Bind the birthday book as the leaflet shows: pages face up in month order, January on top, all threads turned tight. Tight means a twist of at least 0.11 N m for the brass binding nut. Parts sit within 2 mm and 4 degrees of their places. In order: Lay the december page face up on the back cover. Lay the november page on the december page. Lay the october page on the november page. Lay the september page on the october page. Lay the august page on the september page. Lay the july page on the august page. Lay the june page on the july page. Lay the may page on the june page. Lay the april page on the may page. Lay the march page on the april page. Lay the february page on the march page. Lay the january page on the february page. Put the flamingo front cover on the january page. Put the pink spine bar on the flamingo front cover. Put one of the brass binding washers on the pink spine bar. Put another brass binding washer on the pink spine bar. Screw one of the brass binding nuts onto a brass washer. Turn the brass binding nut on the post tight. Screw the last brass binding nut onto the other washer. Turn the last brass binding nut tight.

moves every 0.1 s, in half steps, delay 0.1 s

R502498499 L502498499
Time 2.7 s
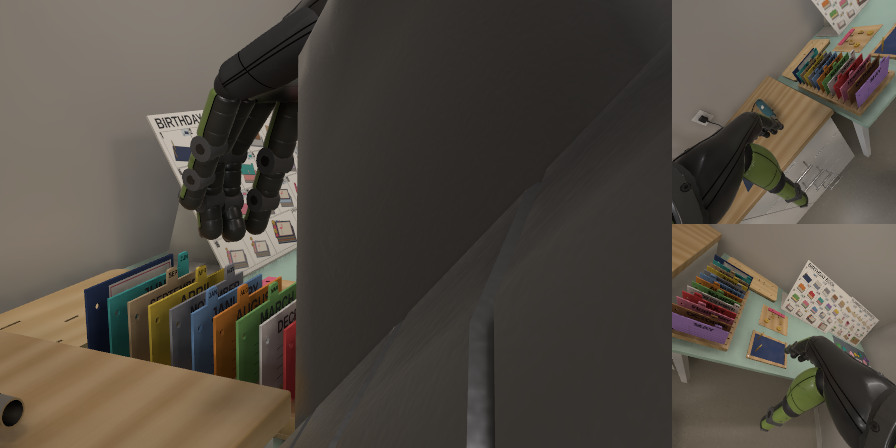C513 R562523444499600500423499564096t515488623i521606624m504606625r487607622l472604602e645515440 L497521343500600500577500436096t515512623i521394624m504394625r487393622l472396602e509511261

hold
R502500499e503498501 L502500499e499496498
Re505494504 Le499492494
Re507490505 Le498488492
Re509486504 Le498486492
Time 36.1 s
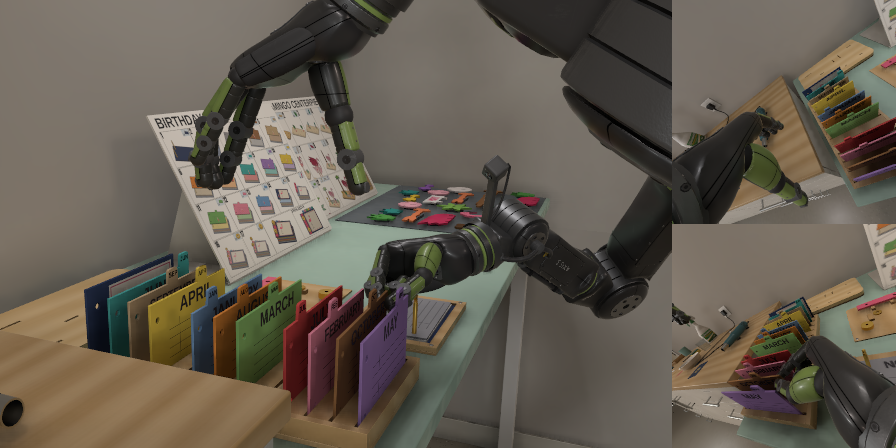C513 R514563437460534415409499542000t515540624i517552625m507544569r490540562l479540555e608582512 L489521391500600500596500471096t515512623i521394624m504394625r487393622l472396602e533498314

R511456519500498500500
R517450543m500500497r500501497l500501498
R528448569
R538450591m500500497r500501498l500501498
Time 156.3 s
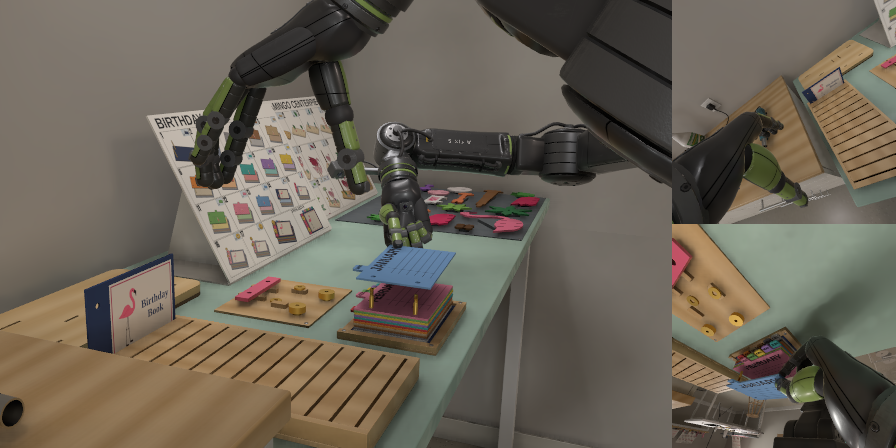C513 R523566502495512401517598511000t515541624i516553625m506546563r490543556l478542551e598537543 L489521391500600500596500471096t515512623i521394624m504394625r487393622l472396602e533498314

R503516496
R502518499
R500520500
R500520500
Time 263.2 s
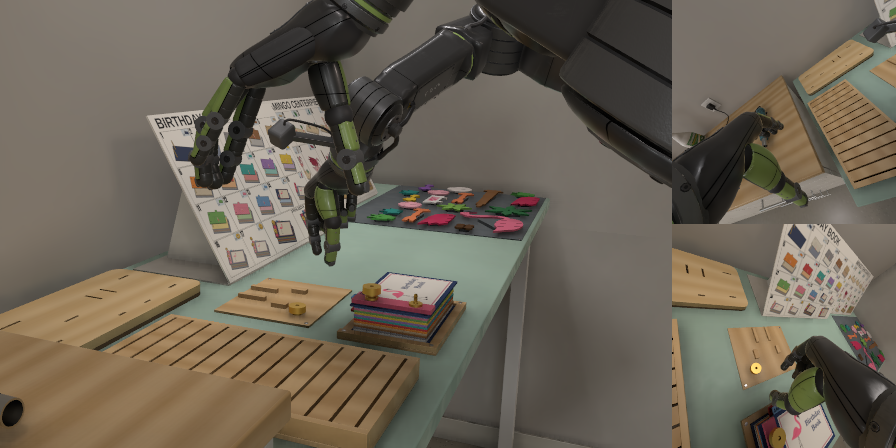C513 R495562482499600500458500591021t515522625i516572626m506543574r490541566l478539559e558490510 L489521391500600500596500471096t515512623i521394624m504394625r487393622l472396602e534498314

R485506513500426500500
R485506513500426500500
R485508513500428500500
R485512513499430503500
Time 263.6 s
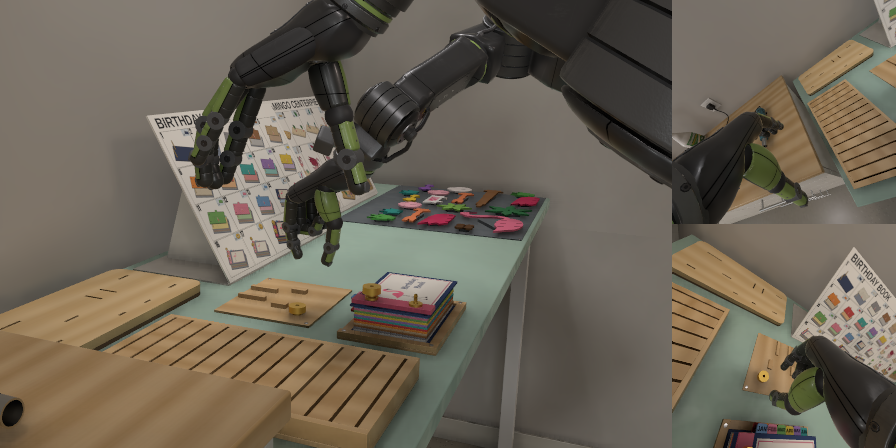C513 R492563484499600500420500560021t515522625i516572626m506543574r490541566l478539559e566492521 L489521391500600500596500471096t515512623i521394624m504394625r487393622l472396602e534498314

R485528511499444503500
R487552510498464501500
R490556506498482501500
R496542505500492500500
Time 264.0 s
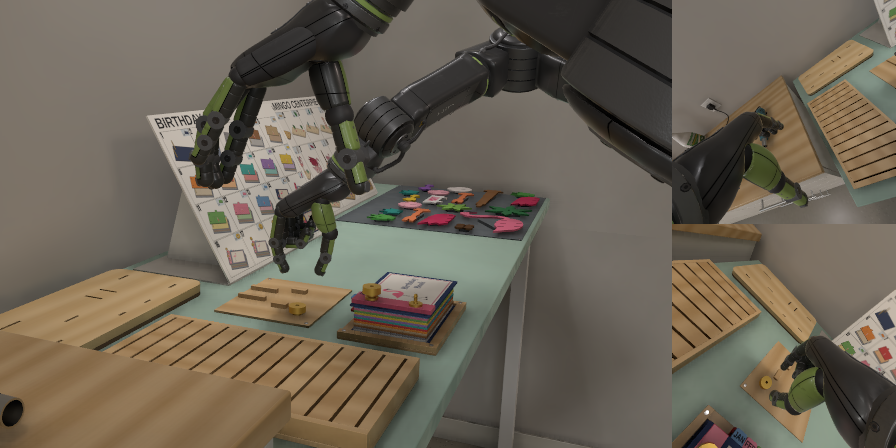C513 R488570486499600500401499516021t515522625i516572626m506543574r490541566l478539559e570498528 L489521391500600500596500471096t515512623i521394624m504394625r487393622l472396602e534498314

R499524503500498500500
R503512501e495502496
hold
R502498499
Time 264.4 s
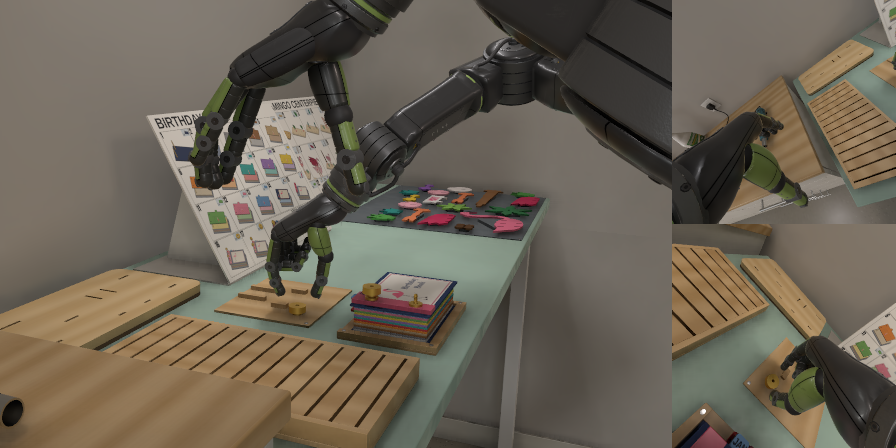C513 R487577487499600500401499512021t515522625i516572626m506543574r490541566l478539559e569501528 L489521391500600500596500471096t515512623i521394624m504394625r487393622l472396602e534498314

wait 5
R502498499
hold
hold
hold
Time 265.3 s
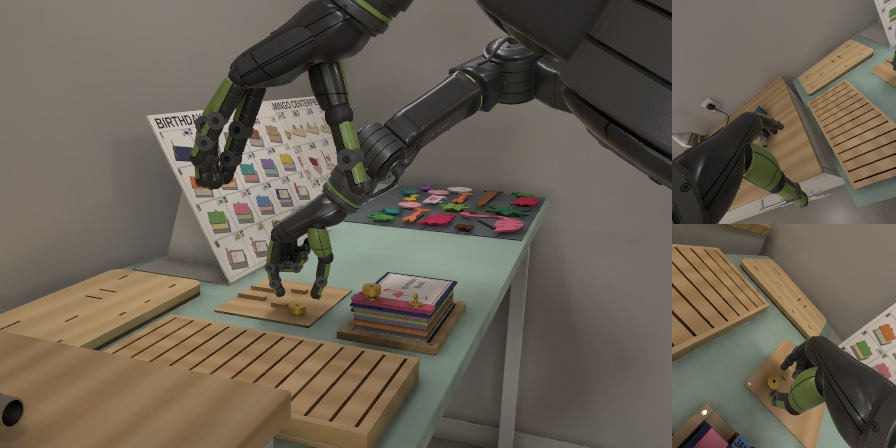C513 R487577487499600500401499512021t515522625i516572626m506543574r490541566l478539559e568501527 L489521391500600500596500471096t515512623i521394624m504394625r487393622l472396602e534498314

R502506499
R501514497
R501518497
R500516500
R501514502
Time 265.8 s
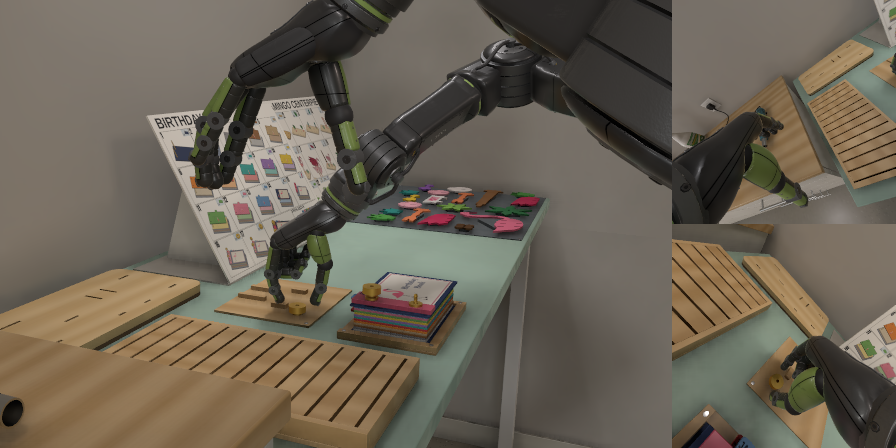C513 R487580486499600500401499512021t515522625i516572626m506543574r490541566l478539559e567503527 L489521391500600500596500471096t515512623i521394624m504394625r487393622l472396602e534498314

R503510501t500507500i500494500
hold
Rt500506500i500494500
Rt500505500i500493500
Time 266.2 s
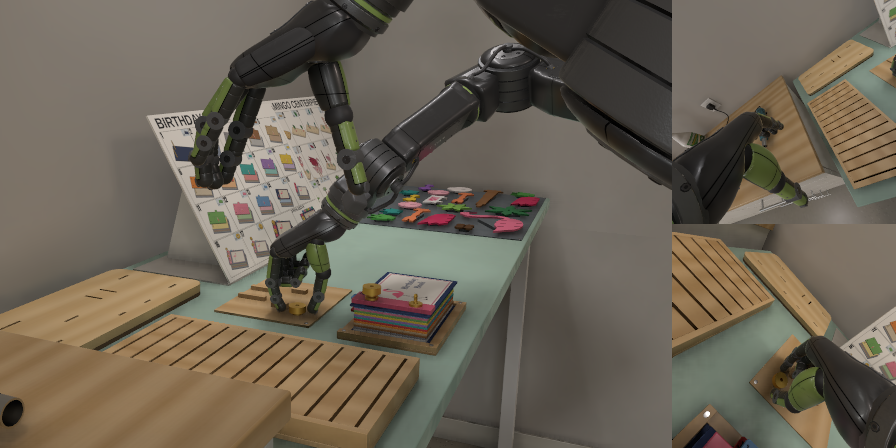C513 R487583486499600500401499512014t515526625i516568626m506543574r490541566l478539559e567504527 L489521391500600500596500471096t515512623i521394624m504394625r487393622l472396602e534498314

Rt500505500i500494500
Rt500501499i500497499
Rt500505498i500494498r500500499
Rt500509497i501490497m500500497r500500497l501500498
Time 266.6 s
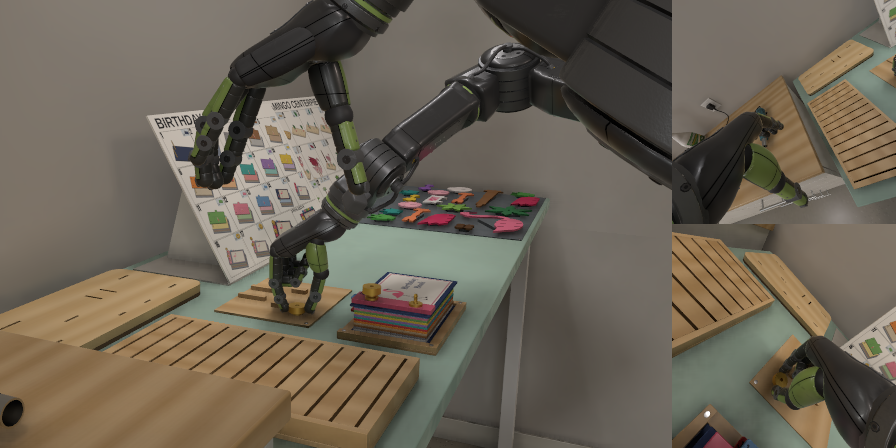C513 R487583486499600500401499512010t515529625i515564626m506543574r490541566l478539559e567504527 L489521391500600500596500471096t515512623i521394624m504394625r487393622l472396602e534498314

R501496502t501513496i502488496
R501488502t501512497m500500497r500500497l501501497
R503478501t501512497m500500497r500500497
R508464498500498500500m500500497r500500497l500500498
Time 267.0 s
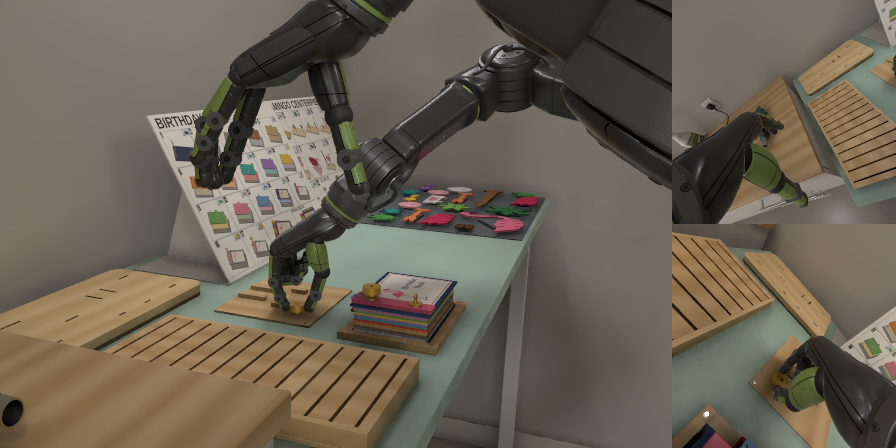C513 R486582486499600500401499512008t515530624i516563625m506543571r490541563l479539557e567504527 L489521391500600500596500471096t515512623i521394624m504394625r487393622l472396602e534498314

R515452494500496500500m500500497r500500497l500500498
R527432487500490500500
R541420479500484500500i501489497m500500497r500500497l500501498
R569430463500474500500
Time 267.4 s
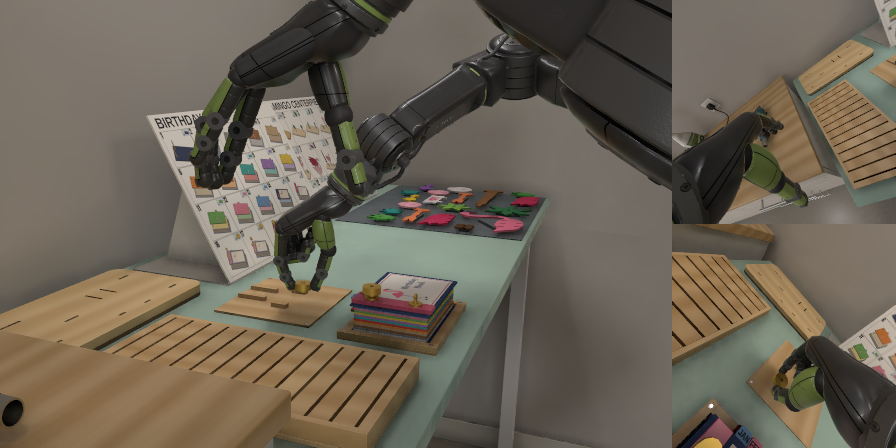C513 R489572485499600500400499509008t515529624i516562625m506544568r490541560l479540554e571498529 L489521391500600500596500471096t515512623i521394624m504394625r487393622l472396602e534498314

R596450450499466498500m500500497r500501497l500501498e549466525
R608468444500460500500e549476525
R610480443500458500500e542488522
R597490448499462498500m500501498r499501499l500501499e533494518
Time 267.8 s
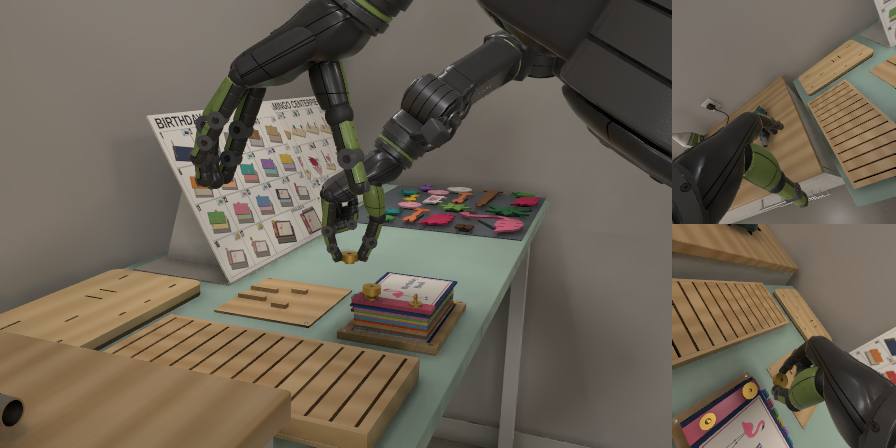C513 R508560475498600500401498485008t515530624i515563626m506544564r490541557l478541552e581491534 L489521391500600500596500471096t515512623i521394624m504394625r487393622l472396602e534498314

R581494457499470498500e523496512
R556510469499480498500e509508508
R530524483499488498500e497514502
R512522493e497508502
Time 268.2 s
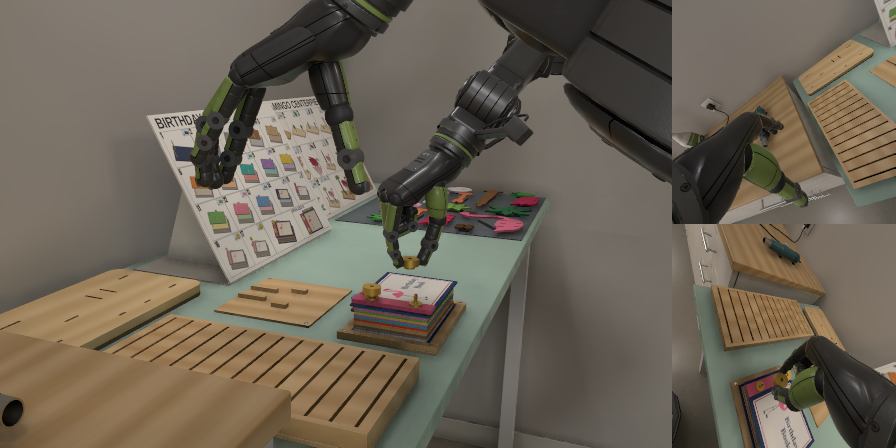C513 R525560465498600500407498463009t515530624i515563626m506545563r490542556l478542551e586491537 L489521391500600500596500471096t515512623i521394624m504394625r487393622l472396602e533498314

R504510500
hold
hold
hold
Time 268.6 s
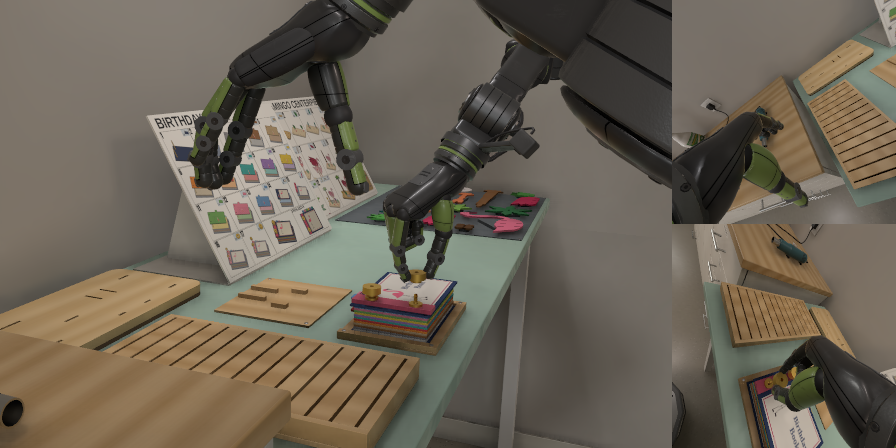C513 R526563464499600499408499461009t515530624i515563626m506545563r490542556l478542551e586492537 L489521391500600500596500471096t515512623i521394624m504394625r487393622l472396602e533498314

hold
R500500500
R501504497
R503506496
R503508498
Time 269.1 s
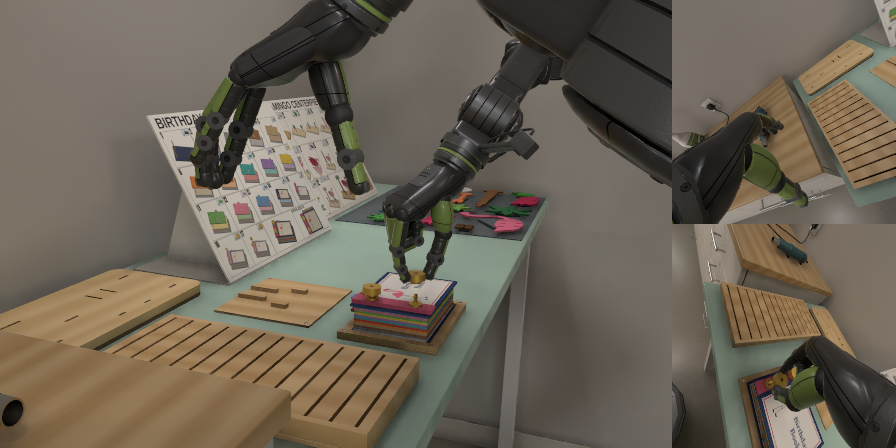C513 R526564464499600499408499461009t515530624i515563626m506545563r490542556l478542551e585492537 L489521391500600500596500471096t515512623i521394624m504394625r487393622l472396602e533498314

R502508499
R502508499
R503506501
R503506501
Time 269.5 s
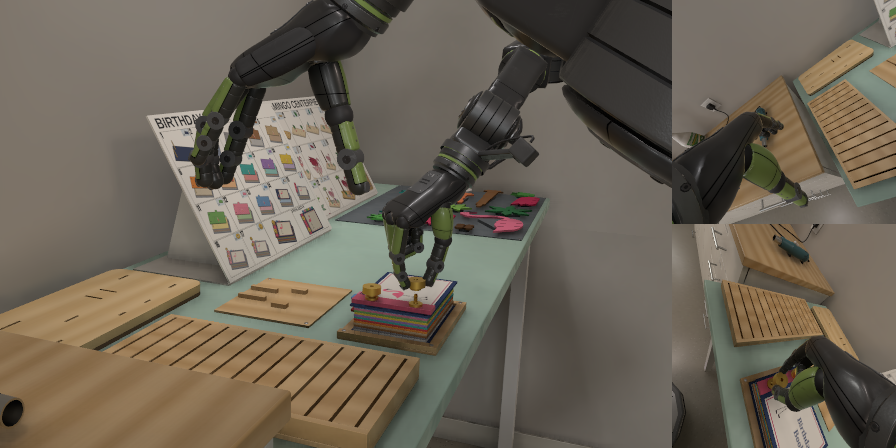C513 R526566464499600499408499461009t515530624i515563626m506545563r490542556l478542551e584494537 L489521391500600500596500471096t515512623i521394624m504394625r487393622l472396602e533498314

R503508501
R503508501
R502508499
R500506500
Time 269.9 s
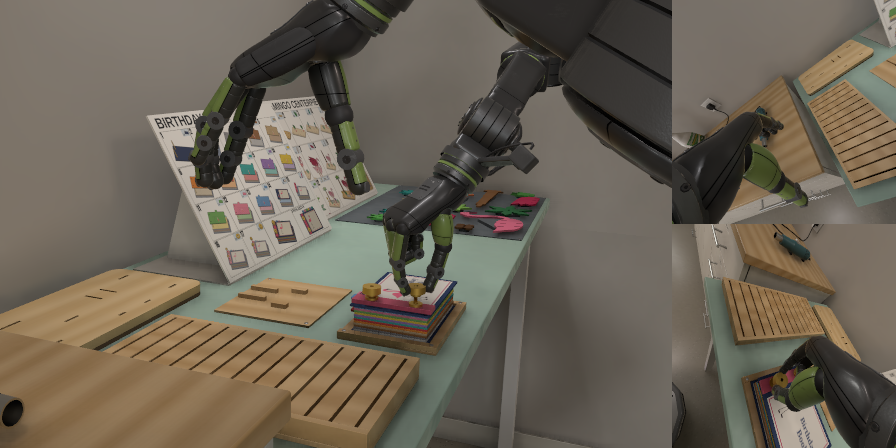C513 R526568464499600499408499461009t515530624i515563626m506545563r490542556l478542551e584495537 L489521391500600500596500471096t515512623i521394624m504394625r487393622l472396602e534498314

R501506502
R503506501
R503498501
hold
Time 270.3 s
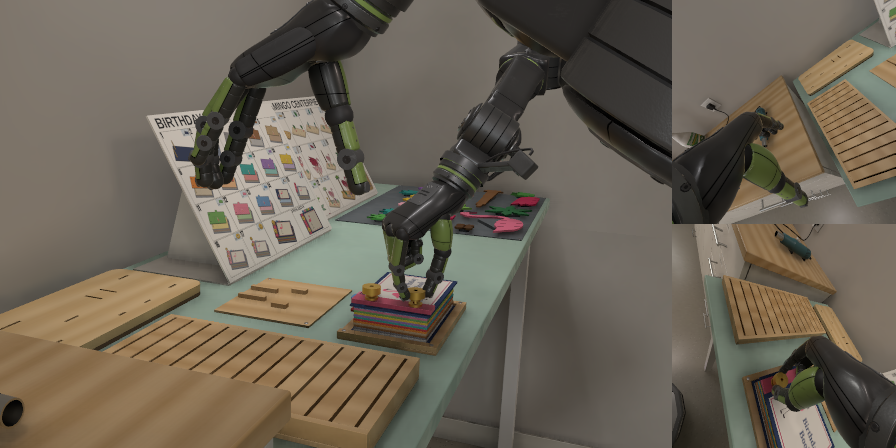C513 R526569464499600499408499461009t515530624i515563625m506545563r490542556l478542551e583496537 L489521391500600500596500471096t515512623i521394624m504394625r487393622l472396602e534498314

hold
hold
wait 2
R503498501500504500500
R503498501500524500500
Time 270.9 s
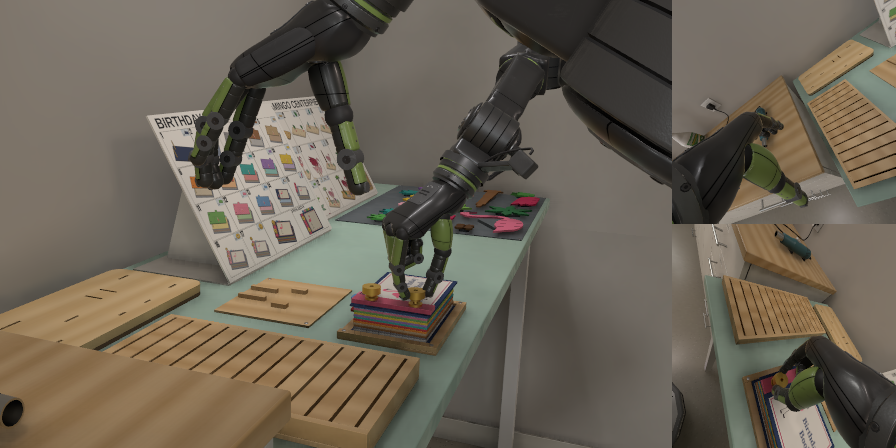C513 R526569464499600499408499461009t515530624i515563626m506545563r490542556l478542551e583496537 L489521391500600500596500471096t515512623i521394624m504394625r487393622l472396602e533498314

R502498499500548500500
R500498500500576500500
R500500500500600500500e423496440
R502498499500610500500
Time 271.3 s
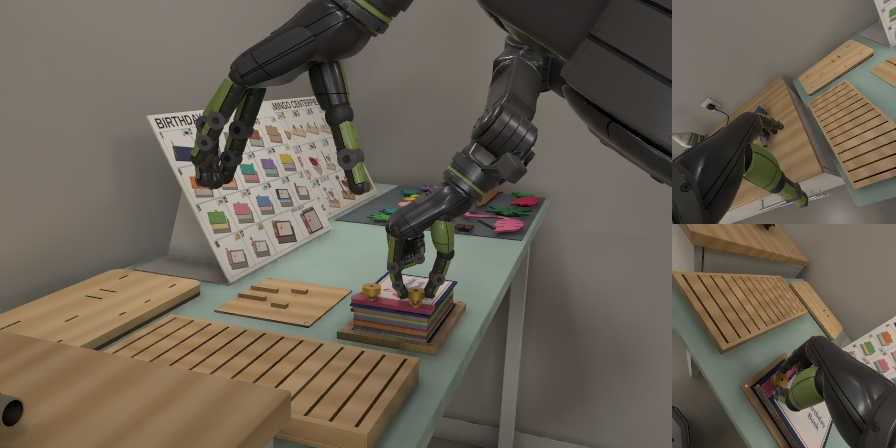C513 R526569464500600499400500504009t515530624i515563626m506545563r490542556l478542551e577497534 L489521391500600500596500471096t515512623i521394624m504394625r487393622l472396602e533498314

R502498499502614499500
R503498501502614499500
R503498501502612499500e442482413
R504500503499612498500e457460407
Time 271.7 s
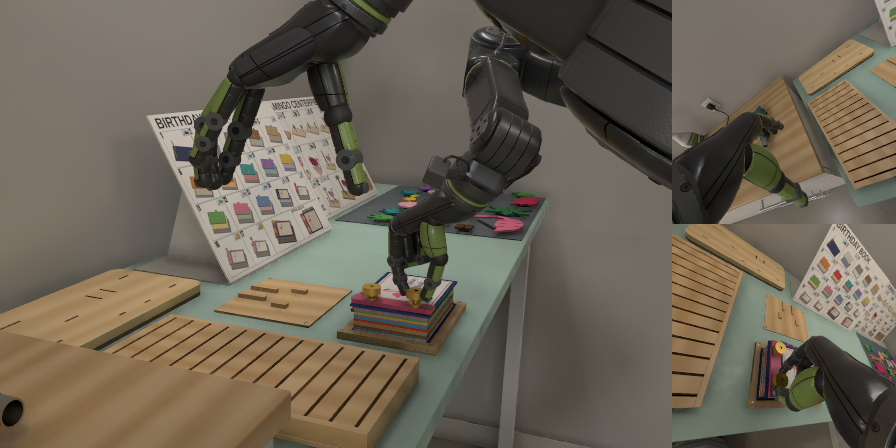C513 R526569464499600499437501577009t514530624i515563626m506545563r490542556l478542551e560498517 L489521391500600500596500471096t515512623i521394624m504394625r487393622l472396602e533498314

R504498503500614500500
R504498503499614498500e474504450
R504500503499612498500e482500460
R503498501500610500500
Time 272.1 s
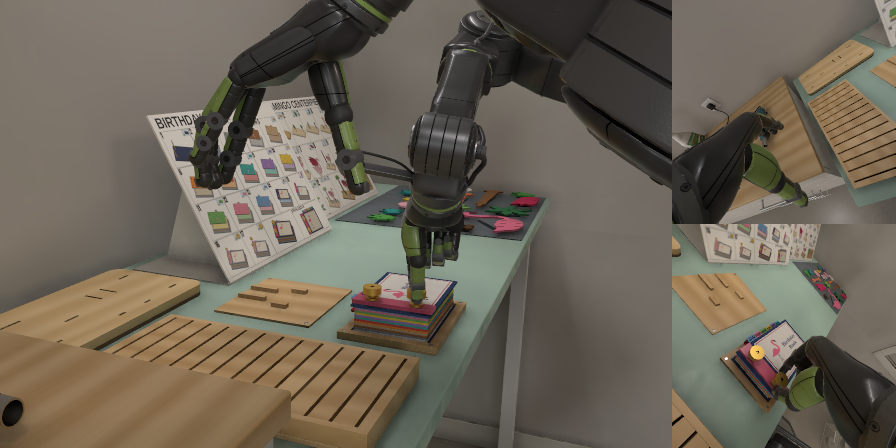C513 R526569464499600499507501600009t514530624i515563626m506545563r490542556l478542551e553494502 L489521390500600500596500472096t515512623i521394624m504394625r487393622l472396602e533498314

R503498501500610500500
R503500501497612499500
R503500501497612499500t503511497i502488496r500501500e503522521
R504500500500612500500
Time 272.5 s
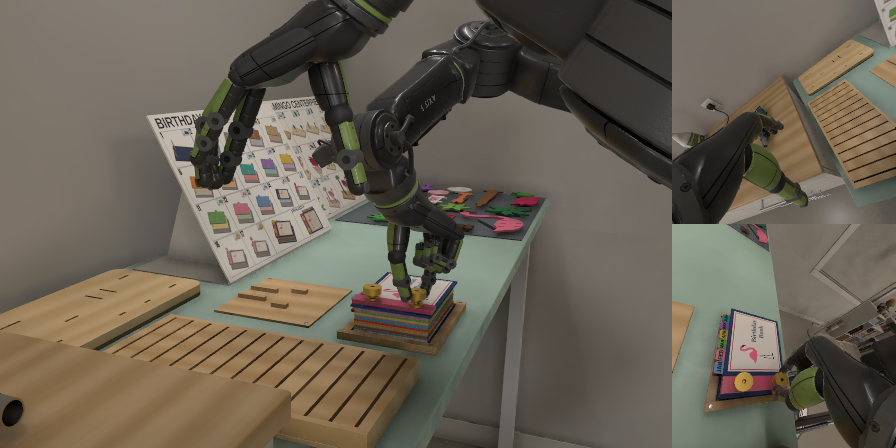C513 R526569464499600499585501553009t514530624i515563626m506545563r490542556l478542551e551498501 L489521391500600500596500471096t515512623i521394624m504394625r487393622l472396602e533498314

R504500500500612500500
R503500501498612501500
R503500501498610501500
R502500499498612501500
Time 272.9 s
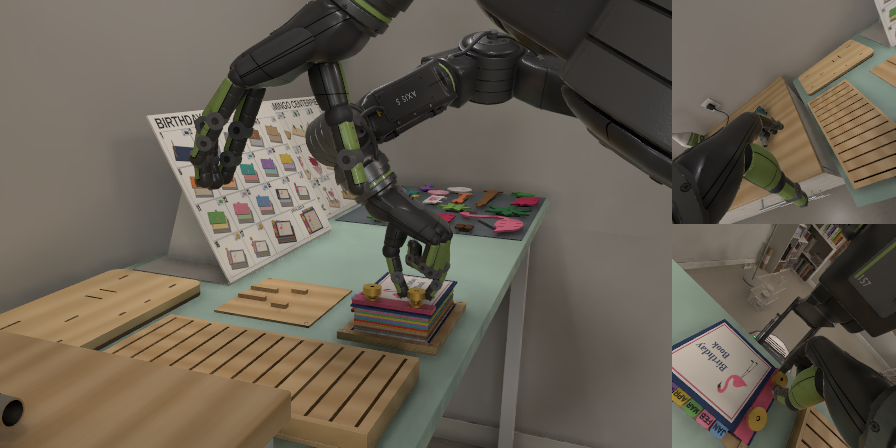C513 R526570464499600500598501482009t516530624i516563625m506545563r490543556l478542551e555500510 L489521391500600500596500471096t515512623i521394624m504394625r487393622l472396602e534498314

R502500499498612501500
R503498501498612501500
R501498502497608499500
R500500500497588499500
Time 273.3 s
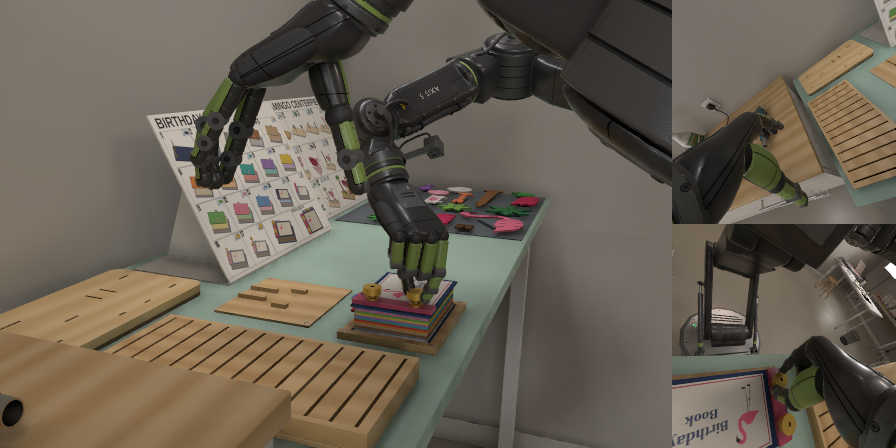C513 R526569464499600500543500410009t516530624i516563625m506545562r490543556l478542551e567500525 L489521391500600500596500471096t515512623i521394624m504394625r487393622l472396602e534498313

R502498499498560501500t501509498i501491498
R502498499500510500500t500503499i500497499
R500500500500462500500t500499500i500501500
R500500500501420502500t500497500i500503500
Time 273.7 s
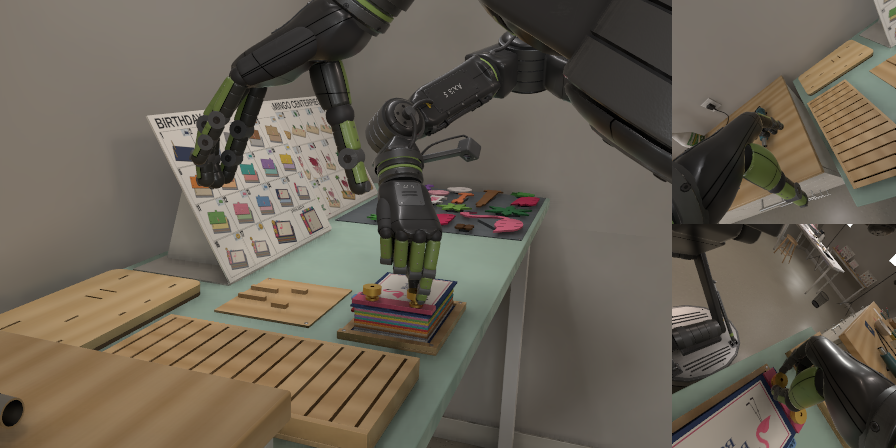C513 R526569464499600499517500401010t516529624i516563625m506545562r490543556l478542551e574497532 L489521391500600500596500471096t515512623i521394624m504394625r487393622l472396602e534498314

R503498501501396502500e434516441
R503498501500386500500
R502498499500384500500
R503498501503382501500i500501500m500499505r500498503l501498502
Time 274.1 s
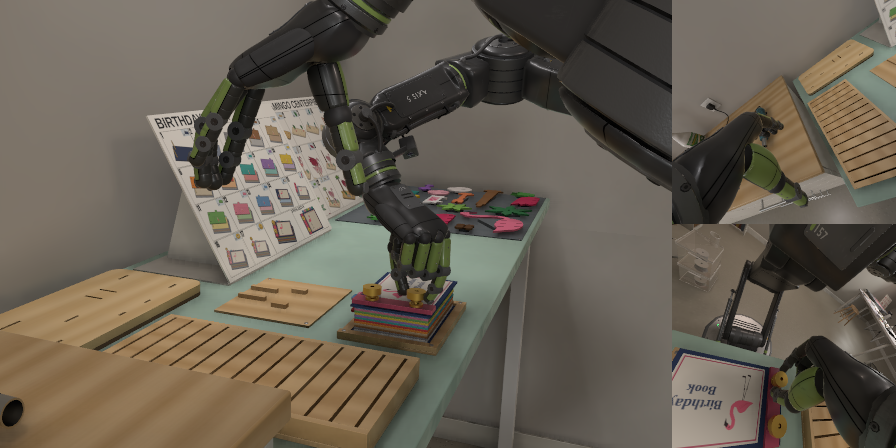C513 R526570464498600499574500432014t516527624i516566625m506545562r490543556l478542551e562501521 L489521391500600500596500471096t515512623i521394624m504394625r487393622l472396602e533498314

R503498501503384501500m500498507r500497504l500499503
R501498502503384501500m500499507r500498506l501498505e464490433
R502498503503382501500t499499500m500500505l500499504
R502496503503382501500i499500500m500501504r500500504l500500503
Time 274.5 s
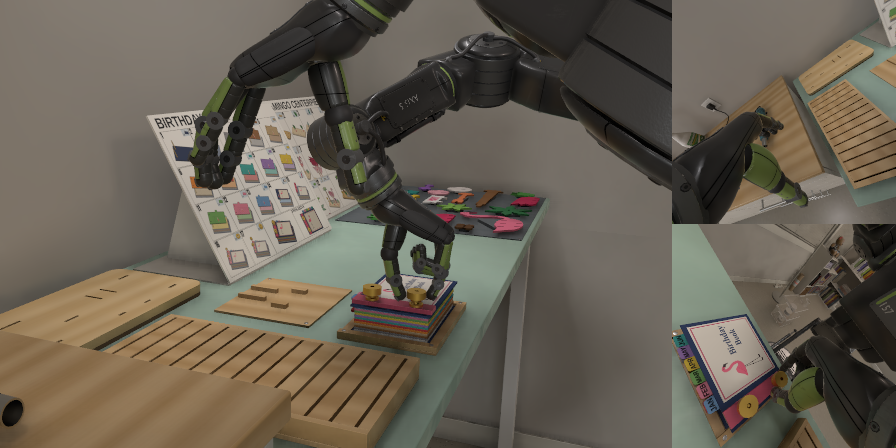C513 R526570464499600498597502524014t516526624i516567626m506543570r490540561l478540555e553502506 L489521391500600500596500471096t515512623i521394624m504394625r487393622l472396602e534498314

R501496502501384502500m500500502l500500502
R501496502501384502500m500500502r500500502e500472484
R501498502503384501500m500500502r500500502l501500501
R503498501503386501500l501500501
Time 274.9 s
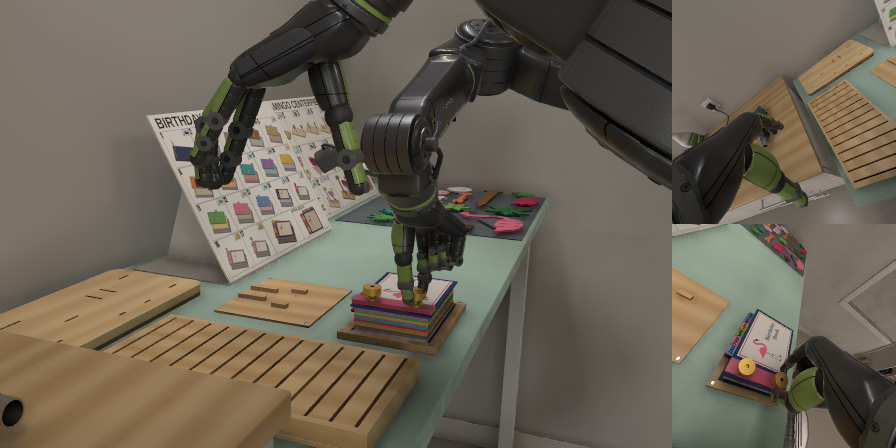C513 R526570464499600498553502585014t515526624i515568626m506543572r490540564l478540558e551497501 L489521391500600500596500471096t515512623i521394624m504394625r487393622l472396602e533498314

R502498499500386500500
R502498499500384500500l500499501e528470537
R503498501501386502500
R503496501501386502500
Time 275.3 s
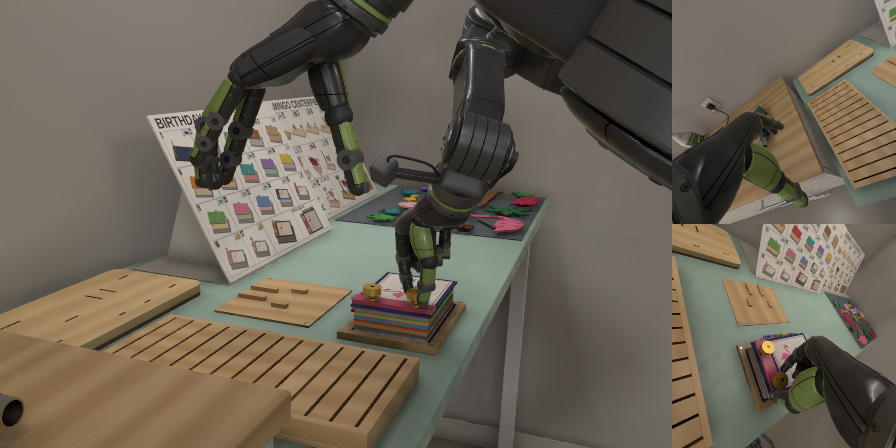C513 R526570464500600499458501591015t515526624i515568626m507543574r490540566l479539559e555491505 L489521391500600500596500471096t515512623i521394624m504394625r487393622l472396602e533498314

R502498499500384500500
R503498501500384500500e571496586
R501498502498388501500t500505500i501494500
R501498502499410503500
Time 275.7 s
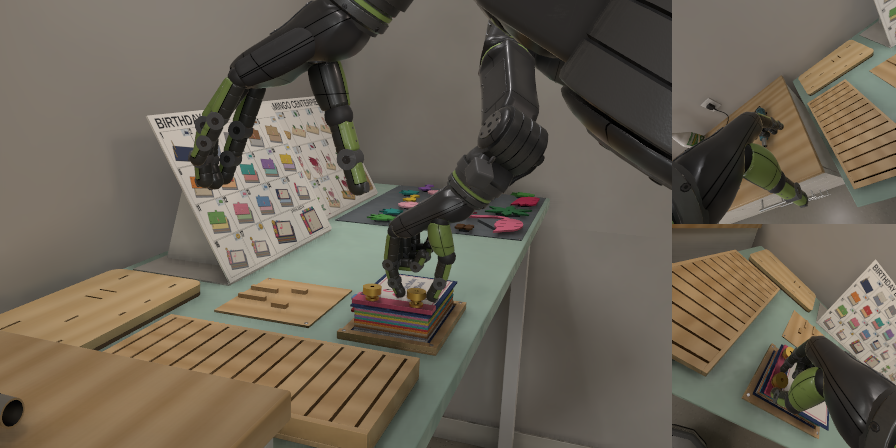C513 R526570463500600500404500527014t515526624i515567626m507543574r490540566l478539559e567488521 L489521391500600500596500471096t515512623i521394624m504394625r487393622l472396602e533498314

R502498503499438503500i500494500
R501498502498490501500t500501499i500497499e511498508
R498498501499538498500t500505499i501493498m500500499r500500499l500500499
R500498500499580498500t501510497i502489496m500500497r500500497l501500497
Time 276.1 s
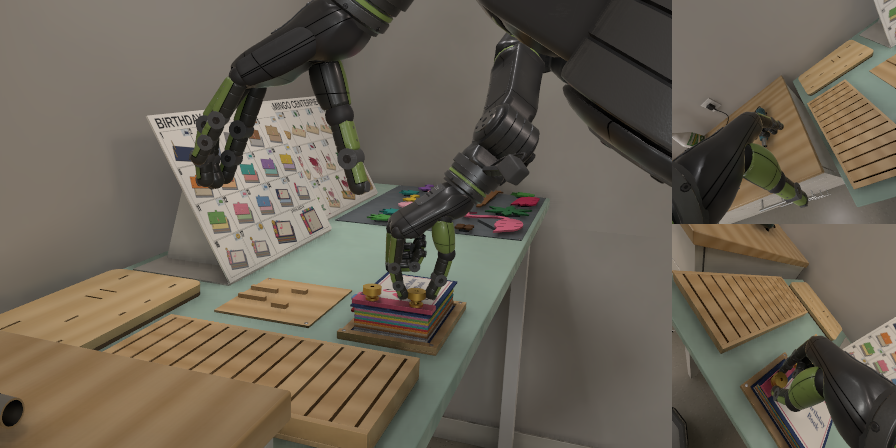C513 R526569464499600499400499499010t515528624i515563626m507543574r490540566l478539559e577489530 L489521391500600500596500471096t515512623i521394624m504394625r487393622l472396602e534498314

R501498502500606500500t501512497i501489496e425496423
R501498502500616500500t502512497i501489497m500500497r500500497l501501497
R503498501500616500500t502512497m500500497r500500497l501501497
R503498501500616500500m500500497e445514423
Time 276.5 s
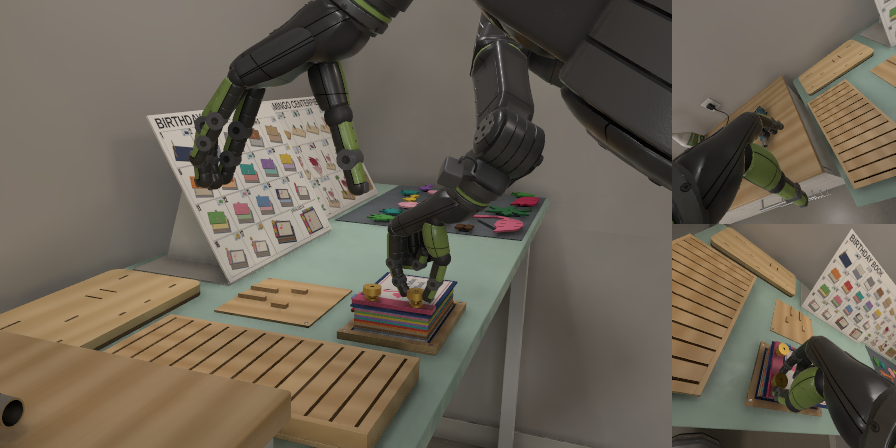C513 R526570464500600499427501568009t514529624i515562625m507543571r490540562l479539556e563489516 L489521391500600500596500471096t515512623i521394624m504394625r487393622l472396602e533498314

R503498501502618499500m500500497r500500497l500500498
R503498501502618499500
R503498501499618498500m500500497r500501497l500500498
R504498503499618498500e484510472
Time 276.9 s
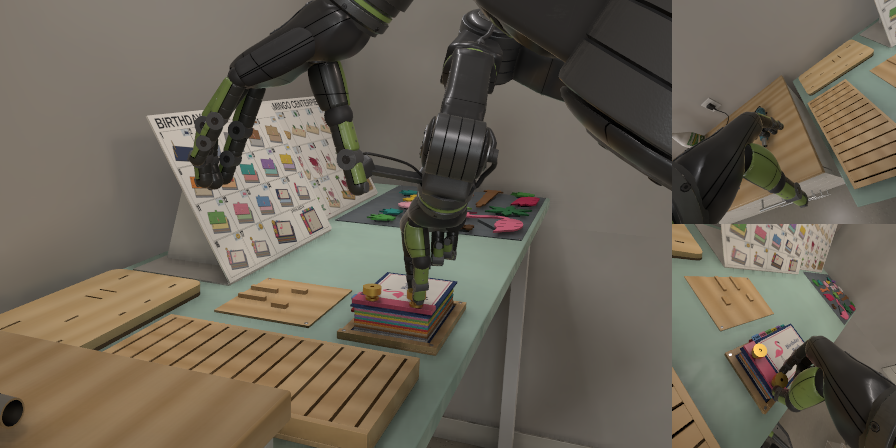C513 R526570464499600499506501600009t514529624i515563626m507543567r490540559l479540553e553493503 L489521391500600500596500471096t515512623i521394624m504394625r487393622l472396602e533498314

R504498503499616498500i502488496m500500497r500501498l500501498e491500480
R503498501500616500500
R503500501498616501500
R503498501498616501500m500501499r500501499l500501499
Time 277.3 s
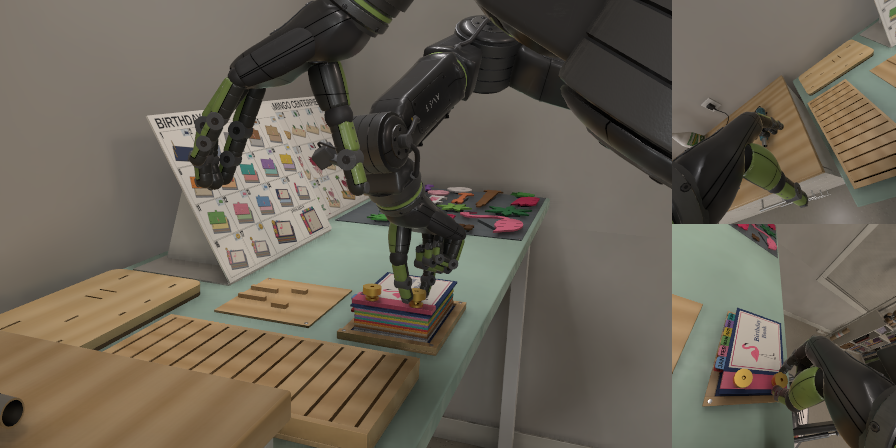C513 R526570464499600499581501559009t515529624i515562625m507544564r490541557l478541551e551496500 L489521391500600500596500471096t515512623i521394624m504394625r487393622l472396602e533498314

R502498499500616500500e515514540
R502500499500616500500
R502498499498616501500m500501499r499502499
R503498501498616501500
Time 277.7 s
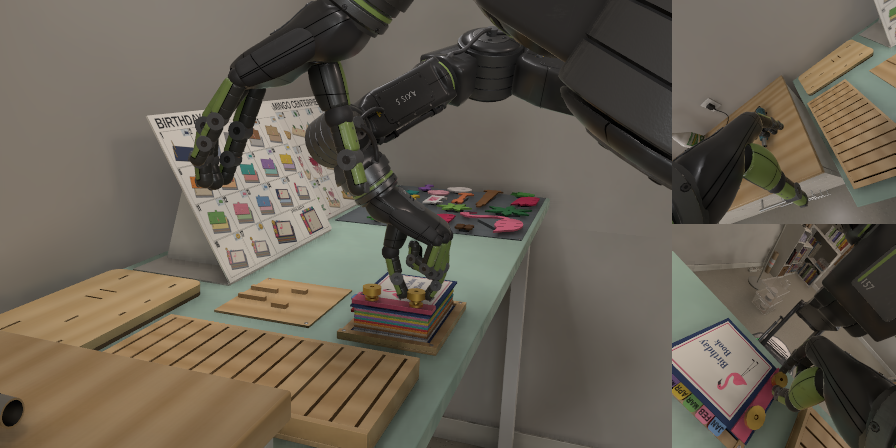C513 R526570464499600500597501476009t515529624i515562625m507545563r490542556l478542551e554499508 L489521391500600500596500471096t515512623i521394624m504394625r487393622l472396602e534498314

R501498502498616501500
R501500502498614501500
R503500501498610501500
R503498501498588501500
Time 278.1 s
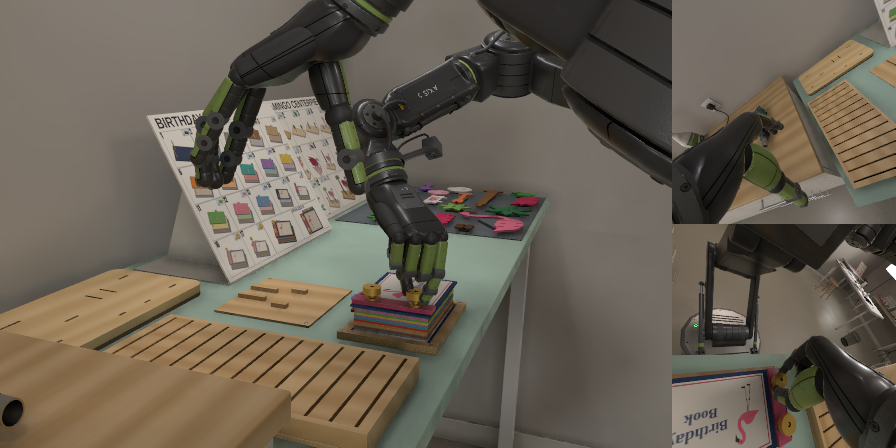C513 R526570464499600500544500410009t515529624i516562625m507545563r490543556l478542550e566499525 L489521391500600500596500471096t515512623i521394624m504394625r487393622l472396602e534498314

R503498501498562501500t501509498i501491498
R501498502500534500500t501503499i501497499
R501498502500514500500t501499500i500501500
Rt501497500i500503500
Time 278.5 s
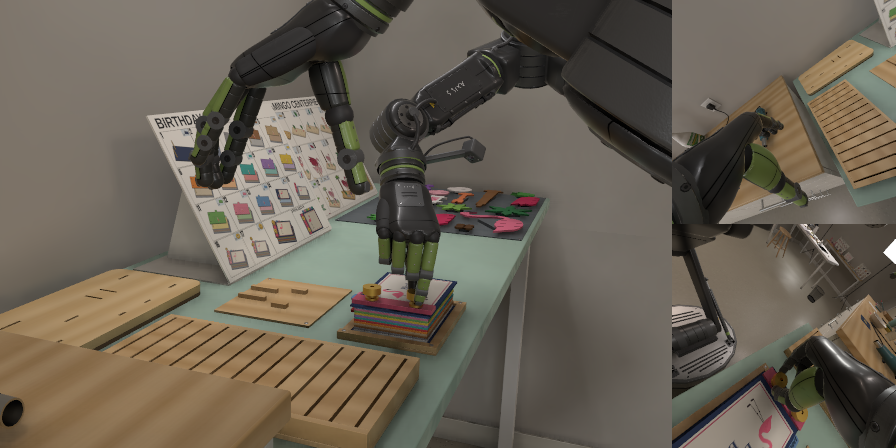C513 R526570464499600500505500400010t515529624i516563626m507545562r490543556l478542550e575495531 L489521391500600500596500471096t515512623i521394624m504394625r487393622l472396602e534498314

Rt500497500
hold
Rt500499500
R502498499500496500500i500502500m500499505r500498504l500499504
R503498498500476500500m500498507l500499503
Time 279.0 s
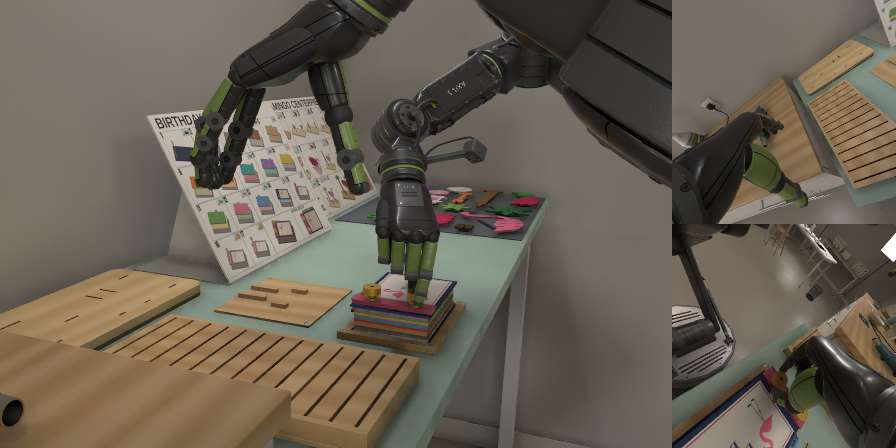C513 R526570464499600499505500400015t515526624i515566626m507545562r490543556l478542550e576495532 L489521391500600500596500471096t515512623i521394624m504394625r487393622l472396602e533498314

R503498498500450500500m499499508r500498507l501498506
R503500501500420500500m499500506r500500504l500500503
R501500502500396500500m500500505r500500504l500500503
R503498501502386499500m500500502l500500502
